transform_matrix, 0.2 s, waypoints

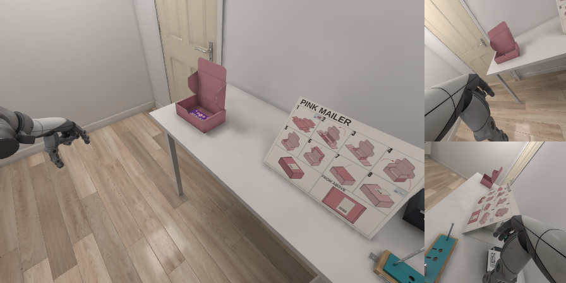R 414 -586 218, 0 0 -100, 85 52 0, 81, tips 11 2 134, 25 99 136, 6 100 135, -11 100 132. L 504 479 217, 3 0 -100, -99 14 -3, 58, tips 10 0 134, 16 -102 135, 7 -47 80, -11 -44 71. Base. Camera 135 10 645, 73 10 -67, 13 -99 0
right matrix: -0.522 0.853 0.002 0.414 0.853 0.522 -0.001 -0.586 -0.002 0.002 -1.000 0.218; gripper: 0.081; thumb: 0.011 0.002 0.134; index: 0.025 0.099 0.136; middle: 0.006 0.100 0.135; ring: -0.011 0.100 0.132
left matrix: -0.144 -0.989 0.028 0.504 -0.990 0.144 -0.002 0.479 -0.002 -0.028 -1.000 0.217; gripper: 0.058; thumb: 0.010 0.000 0.134; index: 0.016 -0.102 0.135; middle: 0.007 -0.047 0.080; ring: -0.011 -0.044 0.071
base: 0.000 0.000 0.000

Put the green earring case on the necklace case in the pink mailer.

right index: 0.025 0.100 0.136; ring: -0.011 0.101 0.132
left matrix: -0.144 -0.989 0.027 0.504 -0.990 0.144 -0.002 0.479 -0.002 -0.027 -1.000 0.217
base: -0.014 -0.047 0.048
